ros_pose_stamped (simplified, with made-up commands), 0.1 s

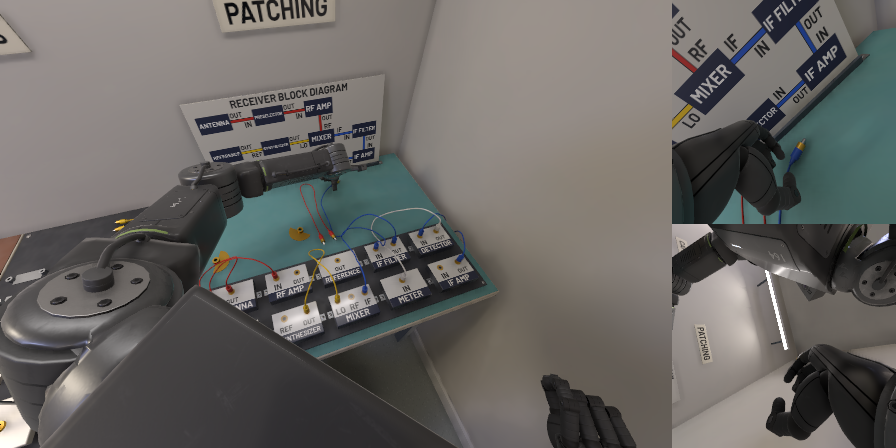R 278 -187 1086, 91 42 8, -24 35 91, 12, tips 14 22 90, 14 57 91, 5 36 63, -8 34 55, -18 33 50. L 630 329 877, 1 -2 -100, -72 -70 0, 10, tips 14 -23 91, 15 -55 92, 5 -36 62, -8 -33 55, -19 -34 47. Base. Head 29 53. Camera 117 36 1448, 53 29 -80, 48 -88 0
right_pose: {position: {x: 0.2777, y: -0.1869, z: 1.0861}, orientation: {x: 0.236, y: 0.636, z: 0.520, w: 0.519}}
right_gripper: {position: 0.0122}
right_thumb: {thumb_x: 0.0141, thumb_y: 0.0219, thumb_z: 0.0904}
right_index: {index_x: 0.0143, index_y: 0.0570, index_z: 0.0913}
right_middle: {middle_x: 0.0053, middle_y: 0.0364, middle_z: 0.0628}
right_ring: {ring_x: -0.0082, ring_y: 0.0338, ring_z: 0.0554}
right_little: {little_x: -0.0180, little_y: 0.0326, little_z: 0.0501}
left_pose: {position: {x: 0.6299, y: 0.3289, z: 0.8769}, orientation: {x: 0.921, y: -0.390, z: 0.008, w: 0.005}}
left_gripper: {position: 0.0098}
left_thumb: {thumb_x: 0.0141, thumb_y: -0.0235, thumb_z: 0.0915}
left_index: {index_x: 0.0146, index_y: -0.0555, index_z: 0.0917}
left_middle: {middle_x: 0.0055, middle_y: -0.0363, middle_z: 0.0617}
left_ring: {ring_x: -0.0081, ring_y: -0.0335, ring_z: 0.0546}
left_little: {little_x: -0.0186, little_y: -0.0340, little_z: 0.0473}
base: {forward: 0.0000, left: 0.0000, turn_left: 0.000}
head: {pan: 0.498, tilt: 0.926}

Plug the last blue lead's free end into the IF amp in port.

right_pose: {position: {x: 0.2775, y: -0.1871, z: 1.0861}, orientation: {x: 0.235, y: 0.636, z: 0.520, w: 0.519}}
right_thumb: {thumb_x: 0.0140, thumb_y: 0.0213, thumb_z: 0.0905}
right_index: {index_x: 0.0142, index_y: 0.0569, index_z: 0.0913}
right_middle: {middle_x: 0.0053, middle_y: 0.0364, middle_z: 0.0632}
right_ring: {ring_x: -0.0083, ring_y: 0.0340, ring_z: 0.0548}
right_little: {little_x: -0.0177, little_y: 0.0326, little_z: 0.0494}
left_pose: {position: {x: 0.6397, y: 0.3214, z: 0.8779}, orientation: {x: 0.944, y: -0.329, z: 0.001, w: -0.001}}
left_gripper: {position: 0.0128}
left_thumb: {thumb_x: 0.0143, thumb_y: -0.0218, thumb_z: 0.0906}
left_index: {index_x: 0.0144, index_y: -0.0569, index_z: 0.0918}
left_middle: {middle_x: 0.0055, middle_y: -0.0366, middle_z: 0.0622}
left_ring: {ring_x: -0.0081, ring_y: -0.0335, ring_z: 0.0551}
left_little: {little_x: -0.0176, little_y: -0.0330, little_z: 0.0499}
base: {forward: 0.0001, left: 0.0000, turn_left: 0.000}
